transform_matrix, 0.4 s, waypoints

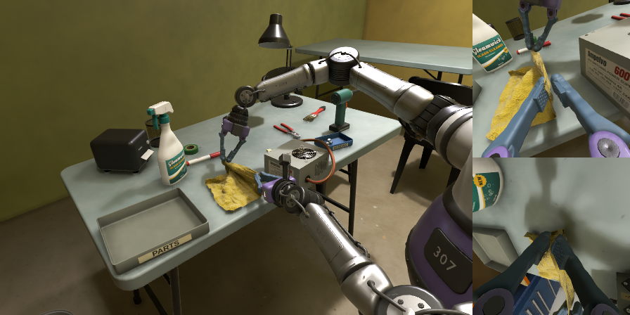R 569 -501 63, 39 25 -88, -92 2 -40, 2. L 476 -355 63, 33 -92 -21, -94 -34 1, 2. Camera 582 389 548, -5 -88 -48, -99 9 -7
right matrix: 0.087 -0.916 0.392 0.569 -0.967 0.017 0.253 -0.501 -0.238 -0.401 -0.885 0.063; gripper: 0.002
left matrix: 0.076 -0.940 0.332 0.476 -0.194 -0.341 -0.920 -0.355 0.978 0.006 -0.209 0.063; gripper: 0.002

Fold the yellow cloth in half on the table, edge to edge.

right matrix: 0.086 -0.916 0.391 0.569 -0.968 0.017 0.251 -0.502 -0.237 -0.400 -0.885 0.063; gripper: 0.000
left matrix: 0.075 -0.940 0.332 0.475 -0.193 -0.340 -0.920 -0.354 0.978 0.005 -0.208 0.063; gripper: 0.000
